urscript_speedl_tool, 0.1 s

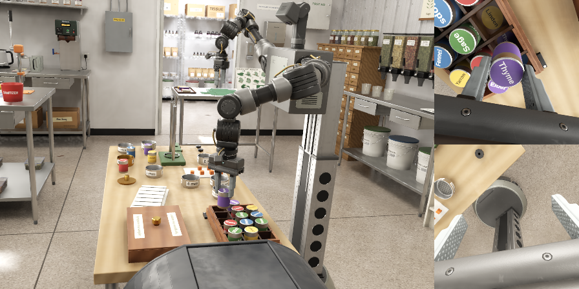R 28 242 2177, 0 100 0, 29 0 96, 110. L 53 496 1230, 0 100 0, -85 0 53, 40. Base. Camera 625, 2 26 96, 100 -6 0

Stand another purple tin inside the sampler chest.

speedl(in_tool([0.000, 0.000, 0.000, 0.00, 0.00, 0.00]), a=5) # right
rq_move(0) # right
speedl(in_tool([0.002, -0.002, 0.064, 0.00, 0.00, 0.00]), a=5) # left
rq_move(179) # left
set_base([0.000, 0.000, 0.00])
